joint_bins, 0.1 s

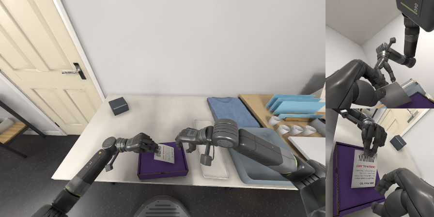R joints 43 49 -51 136 57 -74 17, 331 -101 928, 0 0 -100, 58 82 0, 21, tips 15 29 124, 23 65 125, 7 65 125, -9 40 66, -22 39 60. L joints 10 29 -25 97 -45 69 87, 326 34 926, -7 -92 -38, 3 38 -93, 0, tips 15 -41 124, 24 -51 126, 6 -53 125, -10 -42 56, -22 -42 51. Torso joints 311. Base. Head 0 41. Camera 87 -2 1408, 73 0 -68, 0 -100 0

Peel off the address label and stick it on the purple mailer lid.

127 111 118 122 113 124 134 54 128 128 128 128 128 128 128 128 128 128 128 128 128 128 128 128 127 128 122 129 132 123 0 128 128 128 128 128 128 128 128 128 128 128 128 128 128 128 128 128 128 128 128 128
